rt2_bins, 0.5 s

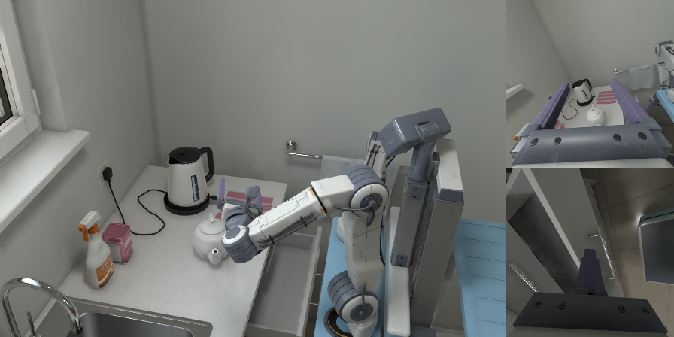R 373 -399 738, 51 4 -86, -78 45 -44, 0. L 600 79 1388, 25 -97 -7, -94 -22 -25, 80. Camera 319 1191 2192, 18 -82 -55, -98 -22 1

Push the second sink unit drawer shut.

0 126 128 68 128 128 128 255 128 128 128 128 128 128 0
